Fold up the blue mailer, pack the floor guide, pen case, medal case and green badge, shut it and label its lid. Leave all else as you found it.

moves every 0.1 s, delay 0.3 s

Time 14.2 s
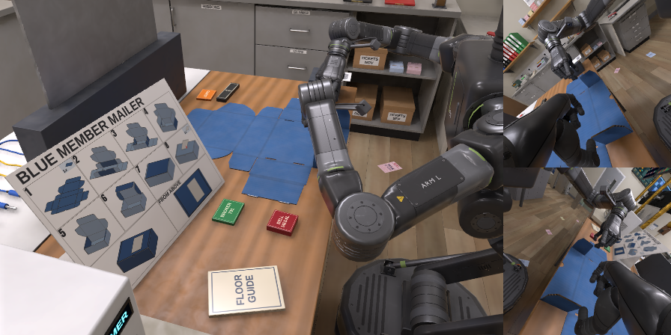C536 R559634521495599489464487408031t516515607i516578607m506543574r490540566l478539560e632610586 L541635466503599512474513404030t516484607i516422607m506457574r490460566l478461560e545616367

R476501558497500501500e485498496 L449502464504500499500
R476502557496500501500 L450503464503500499500
R478508550497500501500 L456508469503500499500
R483519540498500501500 L466519477
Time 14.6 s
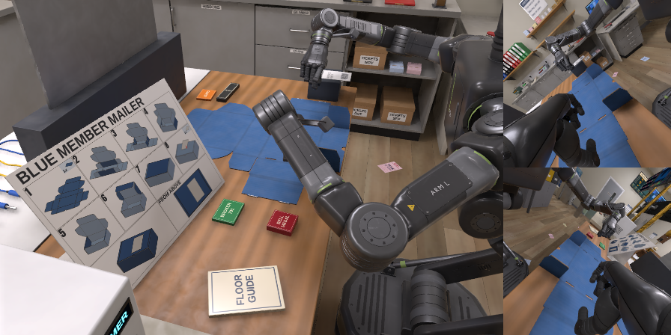C536 R550634544494598482469481407031t516515607i516578607m506543574r490540566l478539560e631610586 L521634452506598518469519407030t516484607i516422607m506457574r490460566l478461560e547616361

R489528526 L480528486501500500500
R496531511 L493530494e502508501
R500528503 L499527498e503507499
R501522499 L501521499
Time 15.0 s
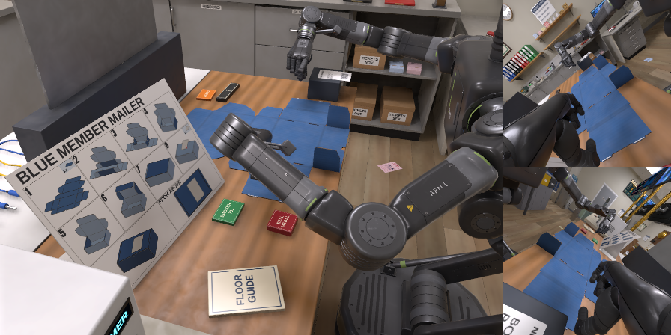C536 R541637565493597476470475408031t516515607i516578607m506543574r490540566l478539560e622611583 L503638440508597523470524408030t516484607i516422607m506457574r490460566l478461560e547617363

R501514499 L501514499
R501507499 L501506500
hold
hold
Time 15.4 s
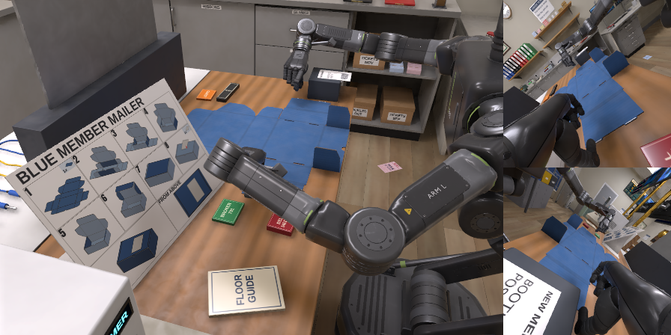C536 R540649568492597477470476408031t516515607i516578607m506543574r490540566l478539560e620615581 L501649439508597523470524408030t516484607i516422607m506457574r490460566l478461560e548620363

hold
hold
hold
hold
L501498499
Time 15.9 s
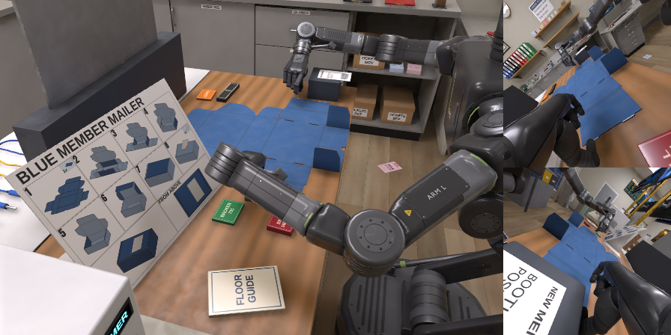C536 R540651568492597477470476408031t516515607i516578607m506543574r490540566l478539560e621615581 L501651439508597523470524408030t516484607i516422607m506457574r490460566l478461560e548621363

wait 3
R499505499 L502506500
R499512498 L503512501
R499514497 L503514502
R500510497 L501509503
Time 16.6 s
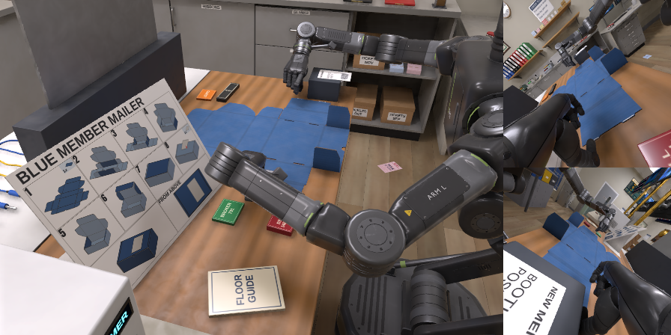C536 R540651568492597477470476408031t516515607i516578607m506543574r490540566l478539560e621615581 L501651439508597523470524408030t516484607i516422607m506457574r490460566l478461560e548621363

R499505495 L502505504
R499501493 L503502506
R499499492 L503500507
R499498493 L503499506
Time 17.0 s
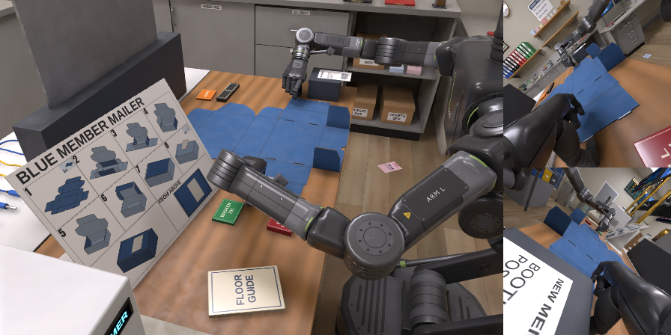C536 R539656567493597477469476408031t516515607i516578607m506543574r490540566l478539560e620617580 L502656440508597523470524408030t516484607i516422607m506457574r490460566l478461560e549623363

R499496495 L502496504
R499492495 L502493504501500500500t500499500
R500487495497499501500t500502499 L502487504503500499500
R500482494495499502500e499494501 L503482505505500499500
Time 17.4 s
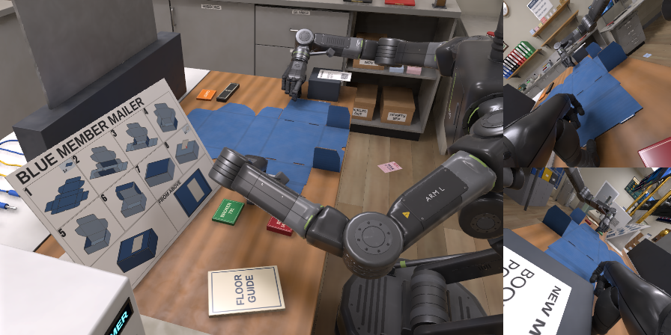C536 R539656565492597478469476408032t516514608i516578607m506543574r490540566l478539560e620618580 L502656442508597522470523408031t516485607i516422607m506457574r490460566l478461560e549624364

R499478492494500502500t500504498 L504477507506500498500
R497474488494500502500 L505474511507501498500t499496498
R496474483495499501500t499505497 L507474516t499495497
R494474477498499501500 L508475522
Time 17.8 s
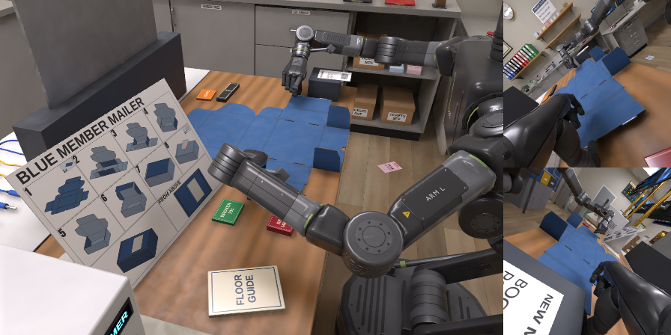C536 R539651564491596474470473409033t516513608i516578607m506543574r490540566l478539560e620617580 L502651443508596526471527408033t517487608i516422607m506457574r490460566l478461560e548623364

R492479472502499499500t499505498 L510479527498500501500t498495498
R491485470506500498500 L510485530494500502500e489489515
R490491469508500497500 L510491531491500502500e488488518
R492493472509500497500t500499500 L509494529491500502500e488489519
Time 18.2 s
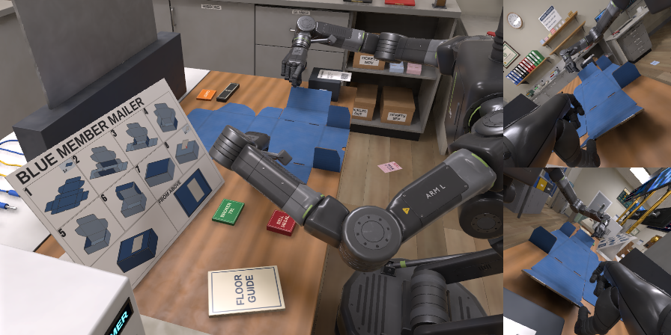C536 R537640558490595471470469410029t516517607i516578607m506543574r490540566l478539560e619614581 L504640448510595530471531410030t516484607i516422607m506457574r490460566l478461560e547621365

R496492485507500498500t500497501 L506493515494500502500t501502500
R502490501504500499500 L501490498497500502500t501503501
R508491515 L497491482
R509491523 L493491475
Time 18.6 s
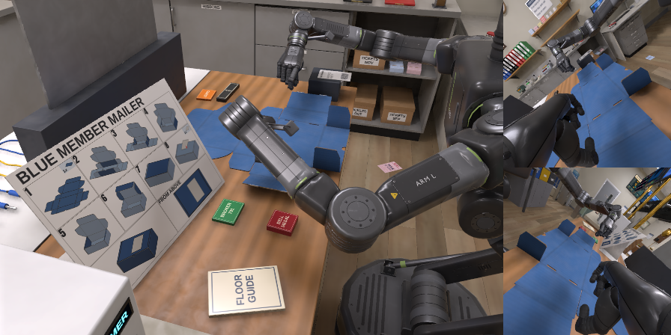C536 R533637548494598481469481407027t516519606i516578607m506543574r490540566l478539560e615611579 L508637459507598518470519407027t515481606i516422607m506457574r490460566l478461560e542617372

R504484523t500499500 L490484478
R496475517 L486474489
R477475503498500501500 L476474511502500499500
R461484492496500501500e458484476 L467484529503500499500
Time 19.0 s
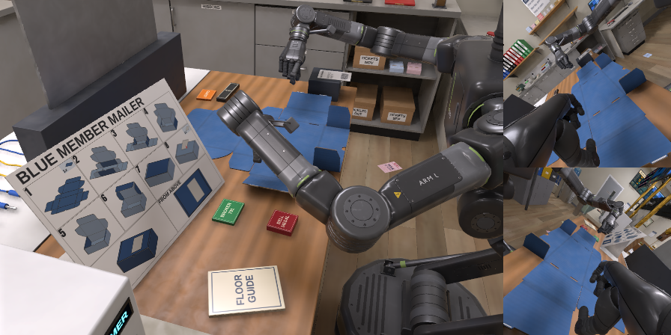C536 R535634554495598483469483407030t516516607i516578607m506543574r490540566l478539560e616609580 L506634452505598517470518406030t516484607i516422607m506457574r490460566l478461560e542614370

R455504485496499501500 L464503539504500499500
R461522485497500501500 L468519536504500499500
R478538487498500501500 L483535524
R494542492 L497543512e502517510
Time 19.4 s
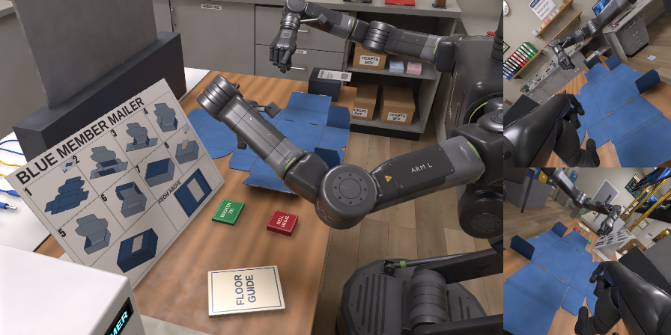C536 R525626555494598479469478407030t516516607i516578607m506543574r490540566l478539560e606604575 L495626458507598520470521407030t516484607i516422607m506457574r490460566l478461560e538609379

R504537496 L505541503
R504530497 L505533500
R502523497 L503525499
R502518498 L502519499
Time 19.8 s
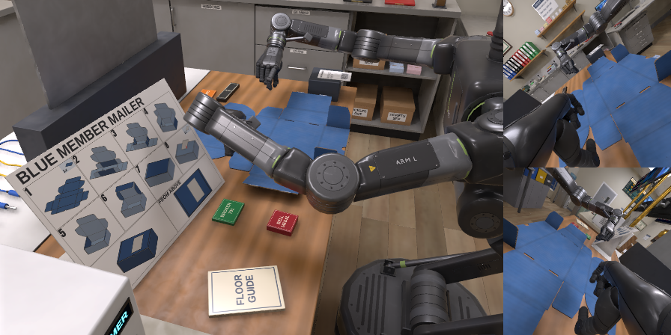C536 R516641551493597477470476408030t516516607i516578607m506543574r490540566l478539560e597608568 L489640467508597523470524408030t516484607i516422607m506457574r490460566l478461560e536612392

R501509499 L502511500
R502503499
hold
hold
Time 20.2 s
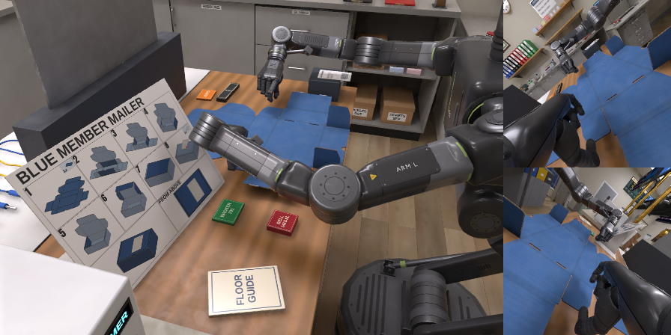C536 R517650550493597477470476408030t516516607i516578607m506543574r490540566l478539560e599613568 L490650467508597523470524408030t516484607i516422607m506457574r490460566l478461560e538618391

hold
R501482500 L501482499
R501465500e498483503 L501464498
R504448502e500475506 L503446494
